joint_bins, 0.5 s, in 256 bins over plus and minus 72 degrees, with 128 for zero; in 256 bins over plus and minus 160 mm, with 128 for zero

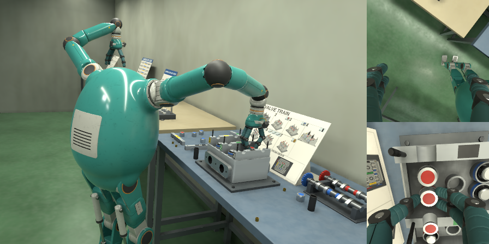R joints 81 131 -91 114 107 -73 -153, 220 -571 995, -1 0 -100, -87 50 1, 23, tips 0 -20 145, 12 20 146, -12 20 146. L joints 146 99 -106 95 -62 115 -65, 337 429 1256, 0 0 -100, 0 -100 0, 126, tips 0 75 145, 12 -74 147, -12 -74 147. Torso joints 484. Base. Camera -1003 -1058 1400, 79 56 -24, 59 -81 7

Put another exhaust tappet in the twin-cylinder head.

130 130 137 127 132 117 125 55 128 123 129 128 134 128 128 133 129 128 128 128 128 128 128 128 255 128 128 128 128 128 128 128 128 128 128 128 128 128
